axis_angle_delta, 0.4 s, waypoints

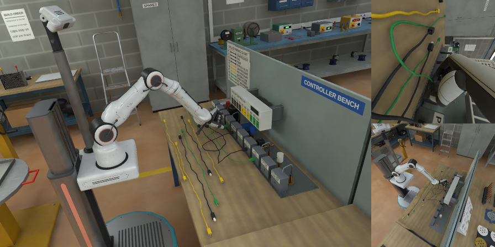R 792 305 31, 77 0 -64, 0 100 0, 0, tips 26 53 155, 26 76 157, 9 62 94, -14 59 83, -30 58 75. Base. Camera 278 -1170 912, 15 87 -47, 97 -22 -11

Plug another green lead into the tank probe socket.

position: 0.2 0.0 0.0; rotation: 0.55 0.20 0.81 0.1; gripper: 0.4; thumb: -0.2 -0.4 0.0; index: -0.1 0.9 0.0; middle: 0.0 0.2 1.0; ring: 0.0 -0.1 1.0; little: 0.1 -0.2 0.9
base: 0.0 0.0 0.0
